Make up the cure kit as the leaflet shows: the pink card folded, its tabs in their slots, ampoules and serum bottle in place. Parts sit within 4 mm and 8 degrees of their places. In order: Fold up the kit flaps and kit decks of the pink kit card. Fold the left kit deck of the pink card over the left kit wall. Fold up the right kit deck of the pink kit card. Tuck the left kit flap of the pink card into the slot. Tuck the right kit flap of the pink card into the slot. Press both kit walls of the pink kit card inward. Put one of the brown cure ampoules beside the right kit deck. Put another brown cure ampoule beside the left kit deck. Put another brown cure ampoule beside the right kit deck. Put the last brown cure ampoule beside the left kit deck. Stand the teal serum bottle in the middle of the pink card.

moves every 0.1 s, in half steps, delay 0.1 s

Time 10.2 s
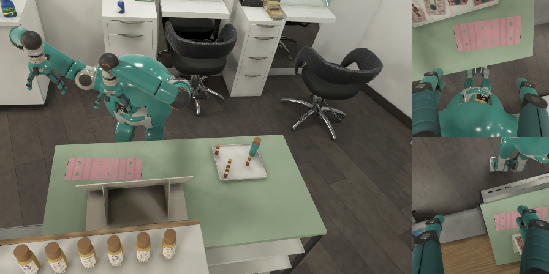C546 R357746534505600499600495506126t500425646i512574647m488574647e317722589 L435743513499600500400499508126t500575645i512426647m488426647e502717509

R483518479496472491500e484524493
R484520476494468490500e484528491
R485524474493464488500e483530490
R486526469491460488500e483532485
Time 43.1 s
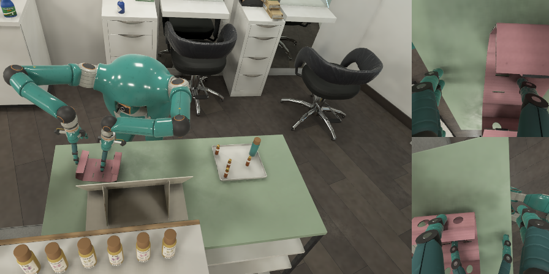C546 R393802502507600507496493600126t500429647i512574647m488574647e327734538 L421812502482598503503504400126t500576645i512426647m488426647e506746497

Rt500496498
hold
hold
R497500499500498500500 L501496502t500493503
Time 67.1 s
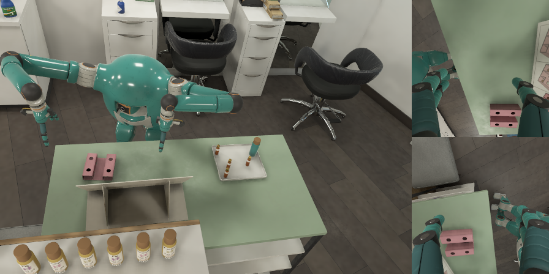C546 R364780506506599508491492599126t500425645i512574647m488574647e315733560 L496782514492600505487504401107t500563646i512438647m488439647e569736539

L593500517499532496500t500494500i500510500m500511500
L588500517499532496500t500494500i500511500m500512500
L584502516497532497500t500493500i500511500m500513500
L588502517497536497500t500493500i500511500m500512500
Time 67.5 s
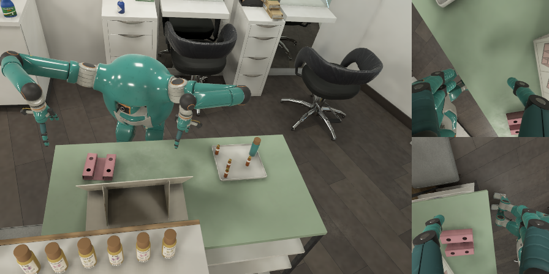C546 R364780506506599508491492599126t500425645i512574647m488574647e315733560 L513782518494600505466502406089t500556646i512449647m488451647e577739559

L591504518497540497500t500492500i500511500m500512500e518516590
L595504518495544498500t500492500i500512500m500512500e515524591
L599506517495546498500t500491500i500512500m500505500
L602508518497544497500t500491500i500505500m500505500
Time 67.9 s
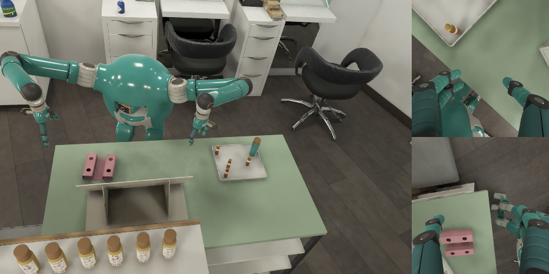C546 R364780506506599508491492599126t500425645i512574647m488574647e315733560 L534783521496600502439499421066t500547646i512462647m488465647e580743580

L598514519497540497500t500491500i500505500m500504500
L582526517497534499500t500489500e495520562
L563536514497526499500t500493499i500508499m500506499e494520545
L535534506499516498500t500497500i500502500m500501500
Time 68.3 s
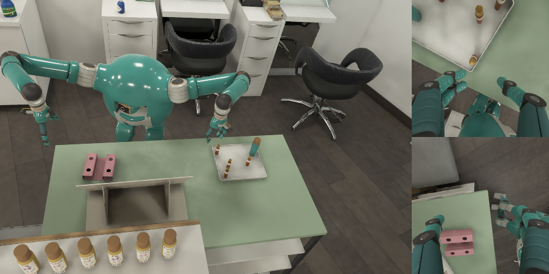C546 R364780506506599508491492599126t500425645i512574647m488574647e315733560 L555789525497600500419498442047t500534646i512469647m488470646e579747594

L513526501499506498500t500494499i500505499m500504500
L502514499t500498500i500498500m500498500
L500506500
Lm500498500
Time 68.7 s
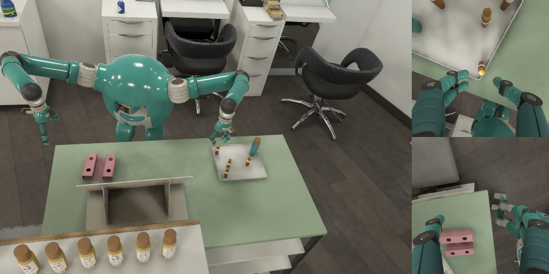C546 R364780506506599508491492599126t500425645i512574647m488574647e315733560 L557792525498600500417498444043t500531645i512471646m488471646e579748596

hold
hold
L499506498
L500512494t500499500
L501518491i500501500m500501500
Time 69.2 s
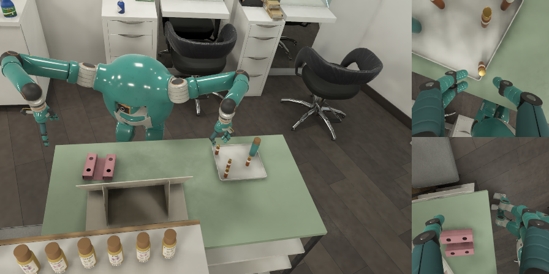C546 R364780506506599508491492599126t500425645i512574647m488574647e315733560 L557794525498600499417498444044t500531645i512470646m488470646e579747595

L501524491t500496500i500504500m500504500
L500528494t500495500i500505500
L499530496t500492500i500508500m500508500
L499526498t500495500i500505500m500504500
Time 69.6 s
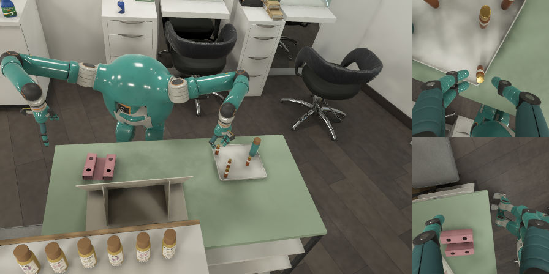C546 R364780506506599508491492599126t500425645i512574647m488574647e315733560 L557800523498600500417498444034t500526645i512475646m488474646e579747595

L500520500t500495500i500505500m500504500
L500510500t500496500i500505500m500504500
Lm500504500
L500500500i500501500m500501500
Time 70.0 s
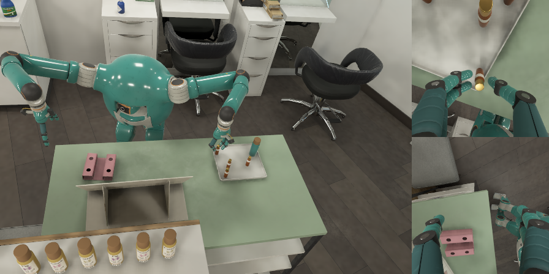C546 R364780506506599508491492599126t500425645i512574647m488574647e315733560 L557802523498600500417498444023t500520645i512481646m488479646e579746595

Lt500494498i500504499m500503499
Lt500495500i500505500m500504500
Li500504500
L500502500t500497501i500504501m500503501
